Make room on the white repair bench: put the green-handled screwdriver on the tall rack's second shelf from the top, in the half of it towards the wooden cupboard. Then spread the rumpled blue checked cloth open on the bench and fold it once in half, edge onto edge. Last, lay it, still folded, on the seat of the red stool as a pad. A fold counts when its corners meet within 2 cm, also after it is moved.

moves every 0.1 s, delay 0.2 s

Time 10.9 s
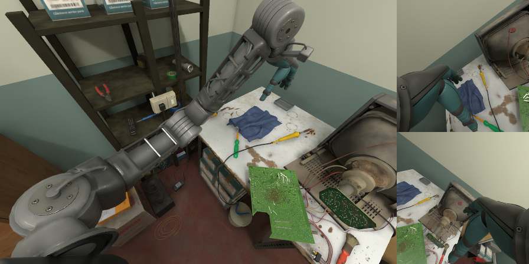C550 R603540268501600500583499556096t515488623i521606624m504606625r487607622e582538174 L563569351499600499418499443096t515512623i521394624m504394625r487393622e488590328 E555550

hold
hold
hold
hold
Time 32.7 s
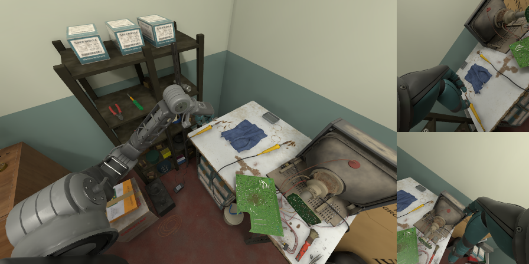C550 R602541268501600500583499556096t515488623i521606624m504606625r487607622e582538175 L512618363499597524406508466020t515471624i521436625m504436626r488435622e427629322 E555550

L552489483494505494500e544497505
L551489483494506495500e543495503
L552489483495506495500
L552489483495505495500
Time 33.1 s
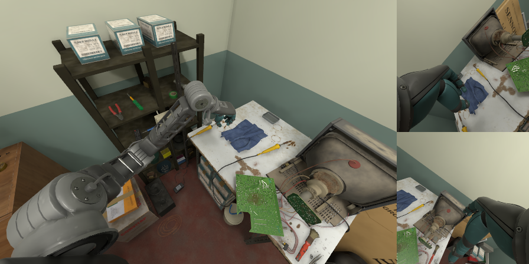C550 R602540268501600500583500556096t515488623i521606624m504606625r487607622e582538175 L533613356507599515405511472020t515471624i521436625m504436626r488435622e445627325 E555550

L551489483494505495500
L548489485494505495500
L531493490497503496500
L512497496499501498500
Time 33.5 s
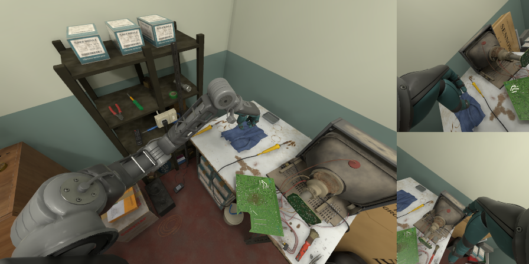C550 R602540268501600500583499556096t515488623i521606624m504606625r487607622e582538175 L555609348514599506404515478020t515471624i521436625m504436626r488435622e462624324 E555550

hold
hold
hold
hold
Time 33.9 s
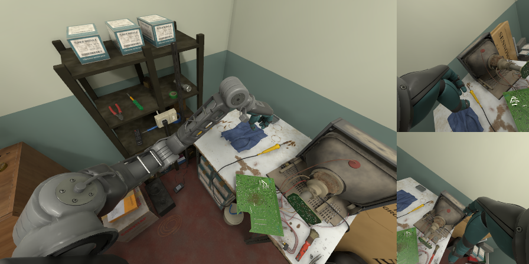C550 R602540268501600500583500556096t515488623i521606624m504606625r487607622e582538175 L560607346517599503404517479020t515471624i521436625m504436626r488435622e465623323 E555550

L499501500
L499501501
hold
hold
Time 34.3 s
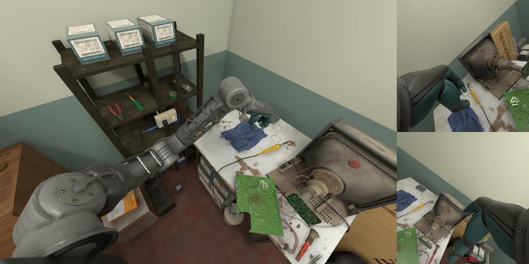C550 R602540268501600500583500556096t515488623i521606624m504606625r487607622e582538175 L560607346517599503404517479020t515471624i521436625m504436626r488435622e464623323 E555550

hold
B500504500
B500512501
B500525502
B501539504
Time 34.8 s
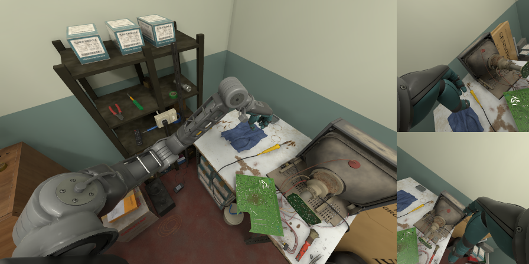C550 R603540268501600500583499556096t515488623i521606624m504606625r487607622e581538176 L560608346517599503404517479020t515471624i521436625m504436626r488435622e463623324 E555550

B501550504
B501559505
B501564505
B502566506
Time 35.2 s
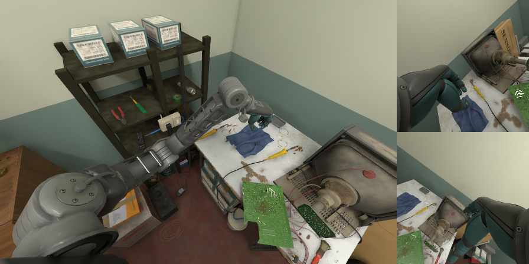C550 R602540268501600500583499556096t515488623i521606624m504606625r487607622e580538178 L560607346517599504404517479020t515471624i521436625m504436626r488435622e462623326 E555550

B502566506
B502562505
B502556504
B502546504
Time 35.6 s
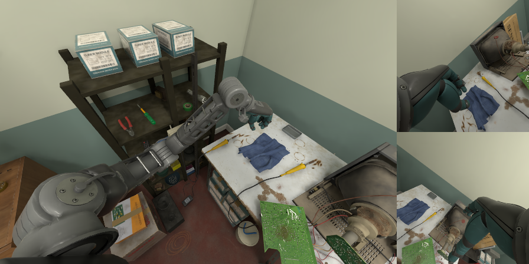C550 R602540268501600500583499556096t515488623i521606624m504606625r487607622e580538178 L560607346517599504404517479020t515471624i521436625m504436626r488435622e462623326 E555550

B501535503
B501521502
B501509501
hold
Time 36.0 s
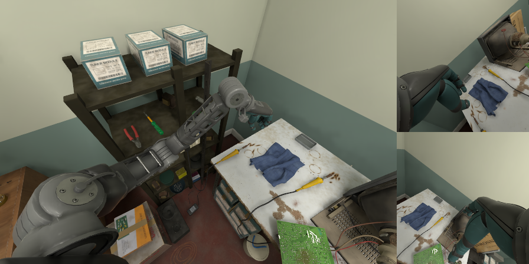C550 R602540268501600500583499556096t515488623i521606624m504606625r487607622e582538176 L560607346517599504404517479020t515471624i521436625m504436626r488435622e464623324 E555550

R501500499
hold
hold
hold
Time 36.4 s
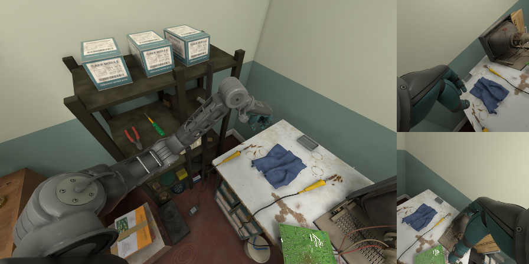C550 R603540268501600500583500556096t515488623i521606624m504606625r487607622e582538175 L560608346517599503404517479020t515471624i521436625m504436626r488435622e464623324 E555550

hold
hold
R500501500 L500501500
R500505500e500505500 L500505500e500505500
R500511500e500511500 L500511500e500511500
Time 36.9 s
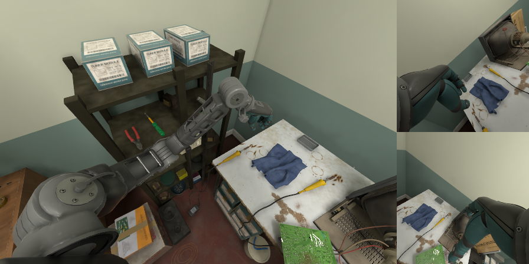C550 R602540268501600500583499556096t515488623i521606624m504606625r487607622e582538175 L560608346517599503404517479020t515471624i521436625m504436626r488435622e464623323 E555550

R500516500e500517500 L500517500e500517500
R500520500e500520500 L500520500e500520500
R500525500e501523499 L500525500e499523499
R500526500e501524498 L500526500e498524499
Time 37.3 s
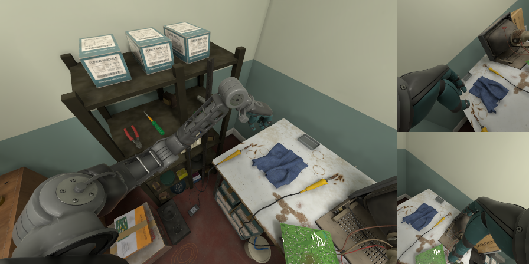C550 R602541268501600500583499556096t515488623i521606624m504606625r487607622e582540175 L560608346517599503404517479020t515471624i521436625m504436626r488435622e464625323 E555550

R500525500e501523499 L500525500e499523499
R500523500e500522500 L500522500e499522500
R500522500e500522500 L500521500e500522500
R500522500e500522500 L500522500e500522500
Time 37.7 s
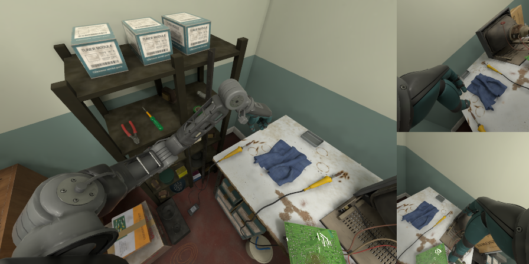C550 R603542268501600500583499556096t515488623i521606624m504606625r487607622e582540175 L560610346517599503404517479020t515471624i521436625m504436626r488435622e463625323 E555550

R499520500e500521500 L500521500e501521500
R500519500e500520501 L500520500e501520500
R500519500e500520501 L500519500e501520501
R500521500e500521500 L500520500e500521501
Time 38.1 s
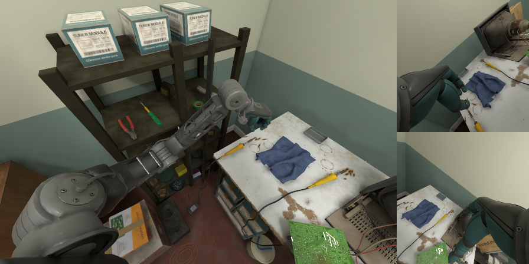C550 R602542268501600500583499556096t515488623i521606624m504606625r487607622e582539175 L560610346517599503404517479020t515471624i521436625m504436626r488435622e463624323 E555550

R500523500e500522500 L500522500e500522500
R500521500e500521500 L500521500e500522500
R500521500e500522500 L500521500e500522500
R500521500e500522500 L500521500e500522500
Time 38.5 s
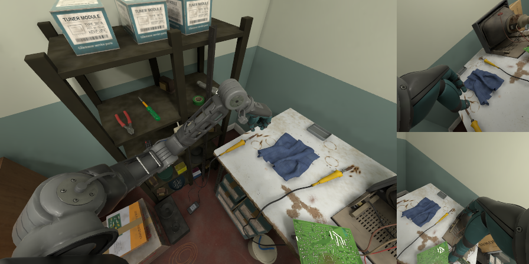C550 R603542268501600500583499556096t515488623i521606624m504606625r487607622e582540175 L560609346517599503404517479020t515471624i521436625m504436626r488435622e463625323 E555550

R500523500e500522500 L500523500e499522500
R500522500e500521500 L500522500e500522500
R500521500e500521500 L500522500e500522500
R500521500e500522500 L500521500e500522500
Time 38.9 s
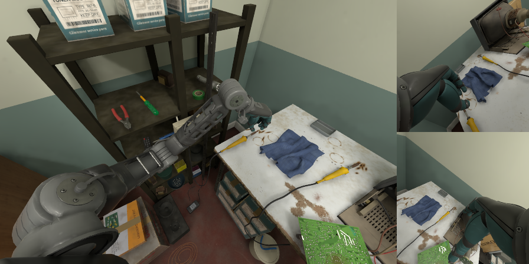C550 R603542268501600500583500556096t515488623i521606624m504606625r487607622e582540175 L560609346517599503404517479020t515471624i521436625m504436626r488435622e463625323 E555550

R500522500e500522500 L500522500e500522500
R500521500e500522500 L500521500e501521500
R500518500e499519501 L500518500e502519501
R500513500e498516502 L500512500e503516502
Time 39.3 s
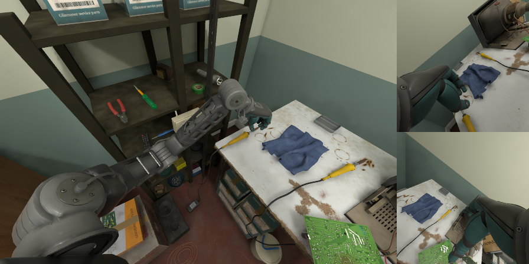C550 R603542268501600500583500556096t515488623i521606624m504606625r487607622e582540175 L560609346517599503404517479020t515471624i521436625m504436626r488435622e463625323 E555550

R500507500e499510502 L500507500
Re500503501
hold
hold
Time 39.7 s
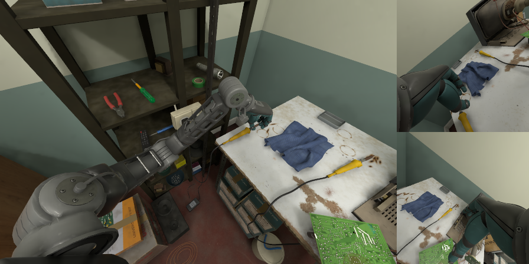C550 R602540268501600500583499556096t515488623i521606624m504606625r487607622e582538175 L560607346517599504404517479020t515471624i521436625m504436626r488435622e464623324 E555550

hold
hold
E494500
E472503
E440506
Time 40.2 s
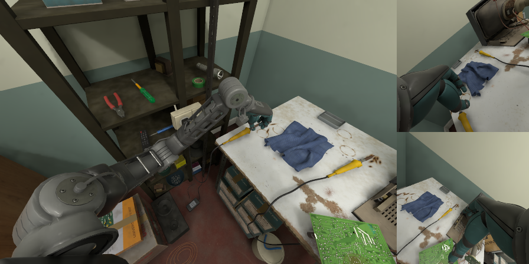C550 R602541268501600500583500556096t515488623i521606624m504606625r487607622e582538175 L560608346517599503404517479020t515471624i521436625m504436626r488435622e464624323 E555550

E405510
E380513
E369514
E376513
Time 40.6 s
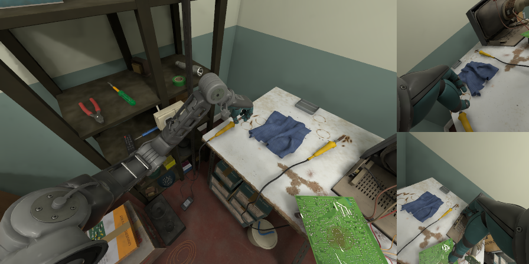C552 R590540293501600500566500575096t515488623i521606624m504606625r487607622e593538198 L530607358515599508412517456020t515471624i521436625m504436626r488435622e442623312 E541552

E399511
E435507
hold
hold
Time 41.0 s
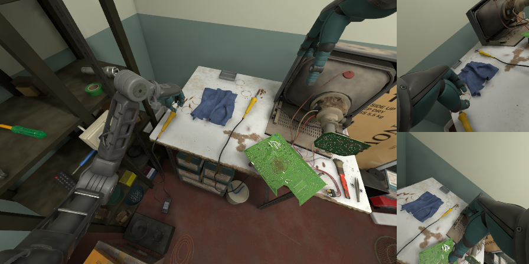C555 R550539330500600500523500597096t515488623i521606624m504606625r487607622e598537248 L466606359510599514443517420020t515471624i521436625m504436626r488435622e411622277 E512555

hold
hold
hold
hold
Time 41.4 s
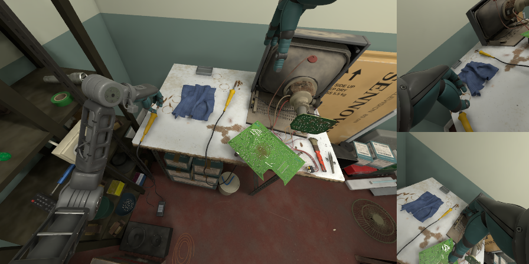C555 R543539334500600500516500599096t515488623i521606624m504606625r487607622e597537255 L457606356509599515449517416020t515471624i521436625m504436626r488435622e408622270 E508555

hold
R499501500500500501500
R496503501500500503500
R493506503499500506500
R488509504498499510500e502506501
R484512505498499514500e504508501
R480514505497500519500e506511501
